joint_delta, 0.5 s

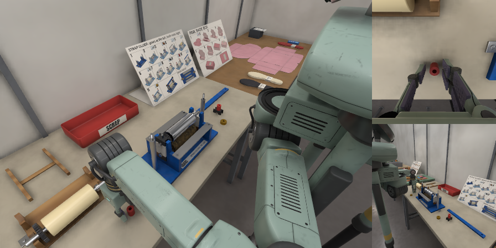R joints -114 96 86 121 83 91 -6, 474 331 824, 0 0 -100, -1 -100 0, 38. Torso joints 605. Base. Camera 195 463 1385, 44 -62 -65, -81 -59 3

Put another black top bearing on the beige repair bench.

R502529452496451526495482 B500500500
